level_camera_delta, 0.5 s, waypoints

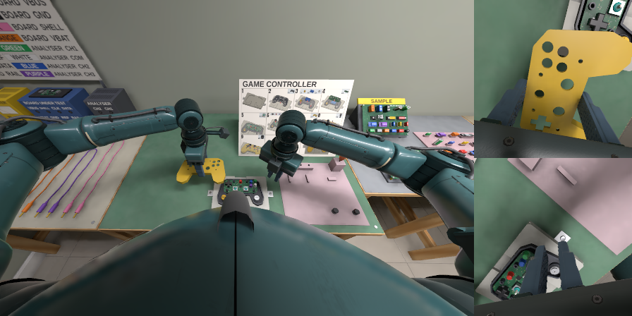R 124 450 281, 0 100 0, 79 0 -61, 15. L -119 448 324, 0 100 -1, -1 -1 -100, 63. Base. Head 0 52. Camera 535, 0 78 62, 100 0 0

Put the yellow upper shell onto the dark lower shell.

R590500550500500499503 L590510470500500500495 B500500500
